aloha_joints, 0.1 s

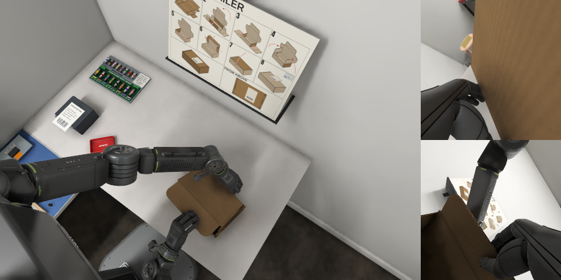R joints -2 26 -72 91 -111 -69 104, 353 -41 182, 94 0 -35, 33 34 88, 0, tips 14 35 103, 17 47 106, 3 43 104, -11 40 103, -23 42 92. L joints 45 -3 -64 31 67 -46 -68, 530 -24 55, 10 18 -98, -8 98 17, 81, tips 12 13 102, 17 -92 103, 3 -92 104, -11 -92 101, -24 -90 84. Torso joints 917. Base. Camera 321 -158 1112, 26 27 -93, 72 -70 0
[0.784, -0.055, -1.111, 0.545, 1.173, -0.794, -1.190, 1.00, 0.012, 0.013, 0.102, 0.017, -0.092, 0.103, 0.003, -0.092, 0.104, -0.011, -0.092, 0.101, -0.024, -0.090, 0.084, -0.034, 0.462, -1.249, 1.591, -1.945, -1.209, 1.823, 0.00, 0.014, 0.035, 0.103, 0.017, 0.047, 0.106, 0.003, 0.043, 0.104, -0.011, 0.040, 0.103, -0.023, 0.042, 0.092, 0.917, 0.000, 0.000, 0.000]

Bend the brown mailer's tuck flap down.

[0.783, -0.055, -1.112, 0.547, 1.173, -0.795, -1.193, 1.00, 0.014, 0.014, 0.102, 0.018, -0.092, 0.103, 0.003, -0.092, 0.104, -0.011, -0.092, 0.101, -0.024, -0.091, 0.084, -0.034, 0.455, -1.241, 1.574, -1.952, -1.205, 1.834, 0.00, 0.012, 0.044, 0.100, 0.017, 0.037, 0.102, 0.004, 0.042, 0.103, -0.011, 0.040, 0.103, -0.023, 0.042, 0.092, 0.917, 0.000, 0.000, 0.000]
